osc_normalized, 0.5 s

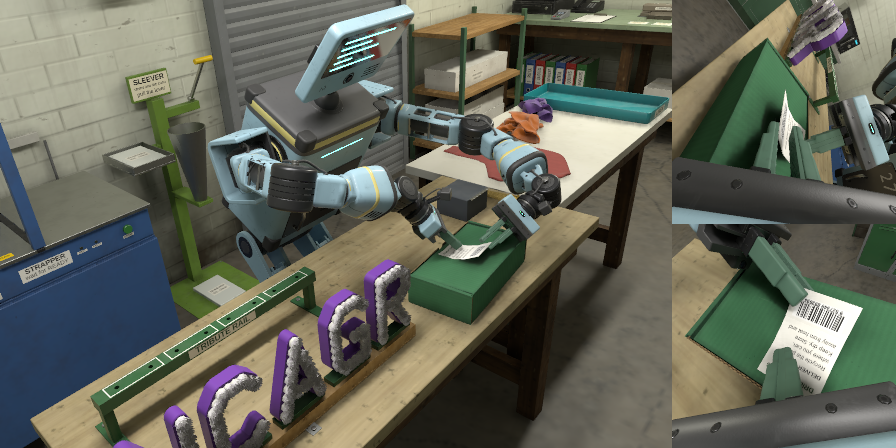R 533 7 94, 49 48 -73, 70 -72 0, 0. L 607 34 110, -28 -88 -39, -73 -6 68, 14. Base. Camera 1174 -1063 829, -62 63 -47, 74 67 -7

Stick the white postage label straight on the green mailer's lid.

[0.046, 0.004, 0.111, 0.000, 0.000, 0.000, 0.99, -0.178, 0.327, 0.257, 0.138, -0.126, 0.159, 0.27, 0.000, 0.000, 0.000]
